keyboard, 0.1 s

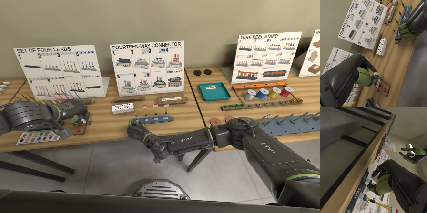R -119 583 332, -10 37 92, -99 1 -11, 11, tips 15 28 124, 15 65 126, 6 43 75, -10 40 67, -21 39 60. L -335 476 292, -22 97 12, -47 0 -88, 1, tips 16 -34 125, 16 -56 126, 7 -45 64, -10 -42 58, -22 -41 52. Base. Head 3 53. Camera 1420, 0 80 61, 100 0 0

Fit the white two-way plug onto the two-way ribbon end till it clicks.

R> f1 w1 L> x1
